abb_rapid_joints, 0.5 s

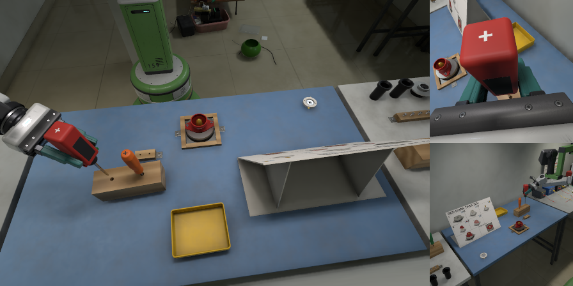R joints 72 74 -105 89 -47 44 -78, 856 -29 233, 33 78 -53, 92 -39 0, 46. Torso joints 503. Base. Camera 1116 232 638, -52 6 -85, 12 99 -1
MoveAbsJ [71.6,74.0,-105.3,89.4,-47.1,44.3,-78.0], vmax, fine, tool0;
g_MoveTo 46.1;
Set_torso [502.9];
Set_base [0.0,0.0,0.0];

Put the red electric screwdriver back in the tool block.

MoveAbsJ [71.5,71.8,-105.9,87.9,-47.9,44.0,-80.3], vmax, fine, tool0;
g_MoveTo 36.5;
